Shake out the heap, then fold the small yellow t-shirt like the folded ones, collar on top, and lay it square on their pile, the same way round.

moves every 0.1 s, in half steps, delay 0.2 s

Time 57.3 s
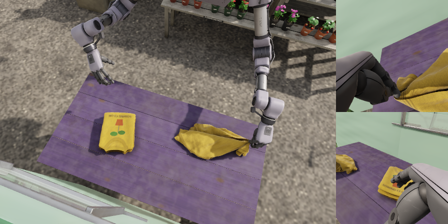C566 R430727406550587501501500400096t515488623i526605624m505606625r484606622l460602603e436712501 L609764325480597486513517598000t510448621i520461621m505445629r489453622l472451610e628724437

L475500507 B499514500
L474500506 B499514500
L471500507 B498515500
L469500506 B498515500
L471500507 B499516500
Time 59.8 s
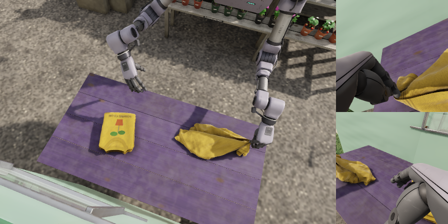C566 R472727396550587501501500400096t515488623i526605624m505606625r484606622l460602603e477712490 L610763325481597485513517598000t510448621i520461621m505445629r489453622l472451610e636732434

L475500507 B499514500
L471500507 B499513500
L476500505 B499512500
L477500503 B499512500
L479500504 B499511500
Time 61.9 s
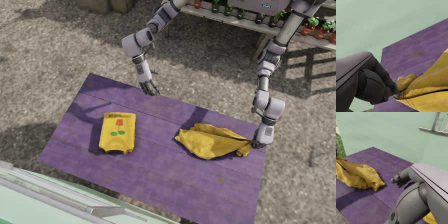C566 R488727392550587501501500400096t515488623i526605624m505606625r484606622l460602603e494712486 L610763324480597485513517598000t510448621i520461621m505445629r489453622l472451610e639731434

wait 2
R503502499
R511506494499498502500t500503501i500497501m500496500r500496500l501497501 L497504497500502500500
R523514488498496504500t500507501i499493501m500493500r501493500l501495503 L495506491500506500500
R532518481500494506500t500510501i499490501m500490500r501490500l502493503 L495508487500508500500
R537522479499492508500t500511500i499490500m500489500r501490500l501494503 L493510486500510500500
R542522478499492508500t500510500i499490500m500489500r501489500l501495502 L490512487500510500500
R544526477499492508500t500511500i499490500m500489500r501489500l501494502 L488514486500512500500
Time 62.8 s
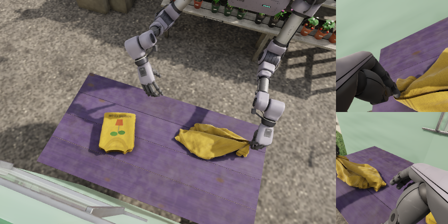C566 R493730389547588502504500400085t515497624i525596626m505598625r485597622l462596606e500717481 L609765323480597486517517597000t510448621i520461621m505445629r489453622l472451610e639730431

R548528474498490510500t500506500i500496500m500495500r500495500l502492502 L487516484500512500500
R551530472498490510500t500506500i500496500m500495500r500495500l502492502 L487514484500512500500
R554532471498490510500t500501500i500501500m500499500r500497500 L485514483500514500500
R554532471498490510500t500510500i500495500m500497500 L485516485500514500500
R554532471497488512500t500501500i500499500m500499500 L485516483500514500500
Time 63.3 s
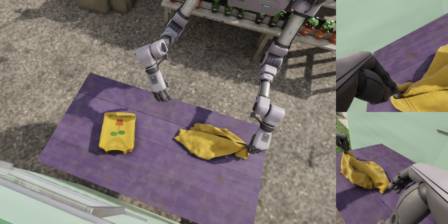C566 R504737383541591504512499401063t515508624i524586626m505586625r486586622l464586609e512723474 L606768319479597488526517595000t510448621i520461621m505445629r489453622l472451610e640729427

R554532471497488512500i500501500r500499500 L485516485500514500500
R554532471498490510500t500497500i500499500m500499500 L485514485498514499500
R554532471498490510500 L485514485497512497500
R553532472497490512500 L484514487497512497500
R553530472497490512500 L481514488498512495500
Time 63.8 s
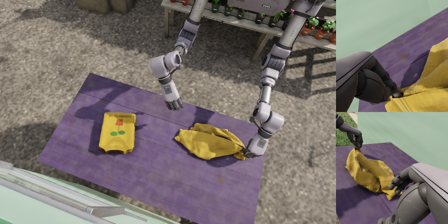C566 R518746375531595505521498402059t515511624i524585626m505584625r486583622l464584610e530727464 L602772315478597491538517591000t510448621i520461621m505445629r489453622l472451610e639725420

R549528475498490510500 L483512489498510495500
R547528476499490508500 L483512489497510497500
R540524478499492508500 L487512490497510497500
R537524479499492508500 L487510490497510497500
R534520482499494508500 L486508492497508497500
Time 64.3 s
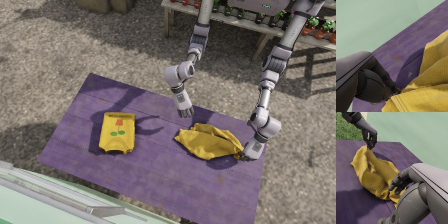C566 R531754368521597506531499405057t515510624i524583626m505583625r486583622l464584610e548727456 L597776312481598491549517586000t510448621i520461621m505445629r489453622l472451610e637720413

R528516486500496506500 L490506493499506497500
R516510492498496504500 L494506498
R506504496
R500500500500500500500
hold
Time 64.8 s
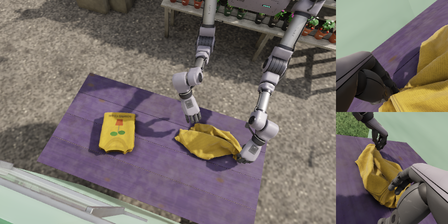C566 R538758364516599506536500407057t515510624i524583626m505583625r486583622l464584610e554726453 L595778310483598491554517582000t510448621i520462621m505445629r489453622l472451610e635717410

R500500500 Lt510472483i499510494m500516492
L500500500t507486492i500499500m500507496r499492501l499494501
Lt502514502i502476506m500491497r498477502l495478502
Lt502531504i504461505m500478496r497467501l494471500
Lt504540505i504460505m500479498r498477500
Lt505546506i504458505m500484499r499491498l498490498
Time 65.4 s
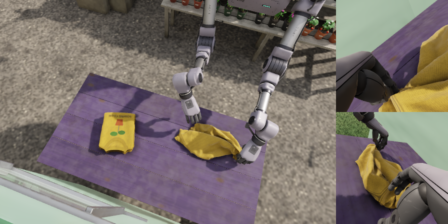C566 R538758364516599506536500407057t515510624i524583626m505583625r486583622l464584610e554726453 L595778310483598491554517583000t510448620i520460621m505442628r489445623l470444611e635717410

Lt506536502i503470501r500496498l499495499
Lt502511499i501493499
Li500502501
Lt499496501
Lt499495501
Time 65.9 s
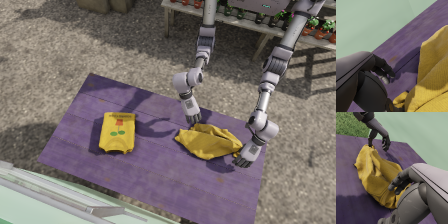C566 R538758364516599506536500407057t515510624i524583626m505583625r486583622l464584610e554726453 L595778310483598491554517583061t516493624i524415624m505420626r486421622l465420610e635717410

hold
hold
hold
Lt500499500
hold
hold
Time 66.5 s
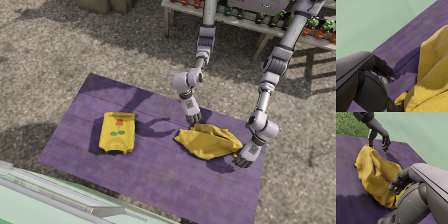C566 R538758364516598506536500407057t515510624i524583626m505583625r486583622l464584610e554726453 L595778310483598491554517583052t515487625i524419626m505420625r486420622l465420610e635717410

hold
L500498500
L501486498
L500474496
L500464496
L502458496
L503460499500502500500
L503466499
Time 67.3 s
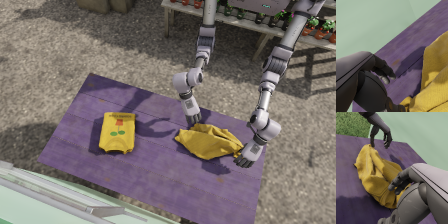C566 R538758364516598506536500407057t515510624i524583626m505583625r486583622l464584610e554726453 L595771309483598491554517583052t515487625i524420626m505420625r486420622l465420610e635718411

L503474499502508496500
L504478502500514494500
L505480504501516492500
L505482509503516493500
L508484512503518493500
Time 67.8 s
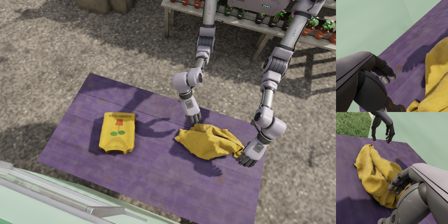C566 R538758364516598506536500407057t515510624i524583626m505583625r486583622l464584610e554726453 L596764310486599492561515578052t515487625i524420626m505420625r486420622l465420610e636717410

L509486515503518493500
L511486520503518493500
L511488524503518493500
L513490527503516493500
L513492527502516494500
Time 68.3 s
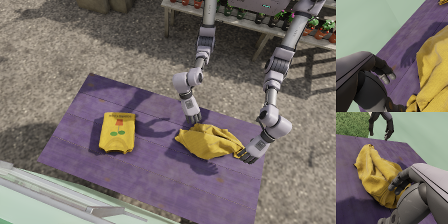C566 R538758364516598506536500407057t515510624i524583626m505583625r486583622l464584610e554726453 L598760314491600496572509568052t515487625i524420626m505420625r486420622l465420610e637717409

L513492527502516494500
L514496530502514494500
L514498530502514494500
L512498529502512494500
L511498526502510494500
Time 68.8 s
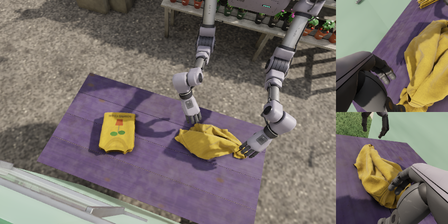C566 R538758364516598506536500407057t515510624i524583626m505583625r486583622l464584610e554726453 L602759321497600498582504558052t515487625i524420626m505420625r486420622l465420610e640720412

L508498523502510496500
L505500513
L502500505503502499500
L500500500
hold
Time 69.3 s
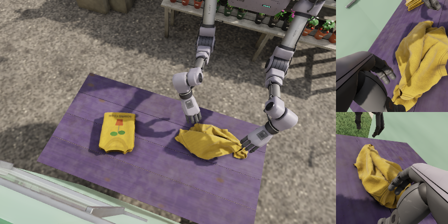C566 R538758364516598506536500407057t515510624i524583626m505583625r486583622l464584610e554726453 L604758326500600499586500551052t515487625i524420626m505420625r486420622l465420610e641722415

R503502499t500502500i500499500m500498500r500498500 L500502500t500499500i500502500m500502500r500502500
R509508493t500505500i500495500m500495500r500495500l501497500 L499508508t500495500i500505500m500505500r500505500l501503500
R519514486500498500500t500509500i499492500m500492500r501492500l501493500 L496516516i500505500m500505500
R525520482t500505500i500495500m500495500r500495500l502491499 L495526522t500495500i499506500m500505500r500505500l501503500
R527526481500498500500t500504500i500495500m500495500r500495500l500498499 L493530523t500496500r500504500l501503500
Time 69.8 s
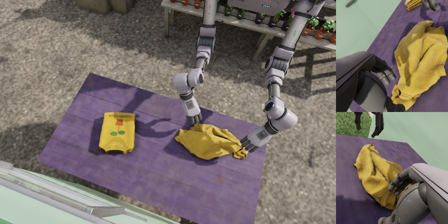C566 R539759363516598506536500407051t515513624i523580626m505580625r486580622l465582610e554726453 L604759327500600500586500551046t515484625i523423626m505423625r487423622l465421610e641722415

R527532481500498500500t500503500i500496500m500496500r500497500l500498500 L493534521t500492499i500505499m500503499l501504500
R525536482500496500500t500499500i500498500m500499500r500497500l500498500 L495536517t500499500i500501500m500501500r500501500l500500499
R517536485t500508499i500495499m500498499 L497538512t499500500l500502500
R511538489t500501500i500499500m500499500l500499500 L499540508t500502500
R504540495t500503500i500498500l500499500 L498538504
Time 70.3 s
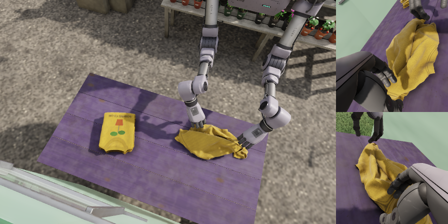C566 R546768358516598507538501408039t515519624i523573626m505574625r487573622l466574609e558723449 L603769333500600501586500551036t515478624i523428626m505427625r487427622l466425609e640726421

R503540497t500499500i500502500 L498538504
R502536496i500501500 L499532502
R501530498 L500528500
R500518500 L500516500
hold
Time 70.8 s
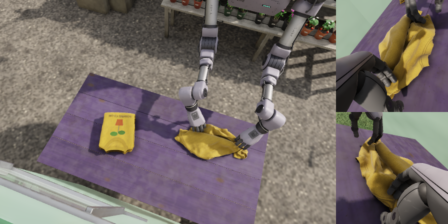C566 R547778357516598507538500408036t515522624i523572625m505573625r487573622l466573609e557723449 L602778333500600501586500551037t515479624i523428626m505427625r487427622l466427610e641727422

hold
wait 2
R500502500 L500502500
R502504501 L500504500
R502506501
hold
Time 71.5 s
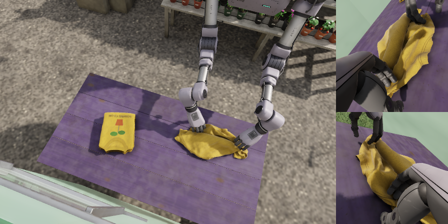C566 R547779357516598507538500408036t515521624i523573626m505573625r487573622l466573609e557723449 L602779333500600500586500551036t515479624i523428626m505427625r487427622l466427610e641727422

R500504500 L500502500
R500504500 L500504500
R500506500
R502506501
L502502501r500501500
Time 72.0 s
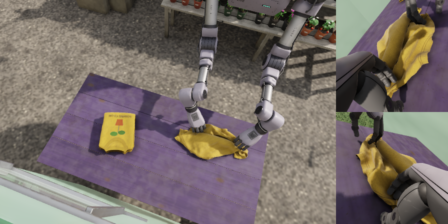C566 R547780357516598507538500408036t515521624i523573626m505573625r487573622l466573609e557723449 L602779333500600500586500551036t515479624i523428626m505427625r487427622l466427610e641727422

L502504501
hold
hold
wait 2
R499504502496500498500 L499502502497500503500
R499504502493500497500 L501504503495500507500r500499500
